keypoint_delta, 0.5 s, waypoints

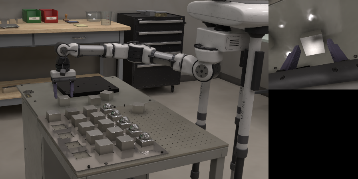R -319 569 1752, 2 100 -1, -92 1 -39, 66. Base. Camera 619, 1 29 96, 100 -4 0

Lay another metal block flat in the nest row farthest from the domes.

R500524500478500490522499510 B500500500
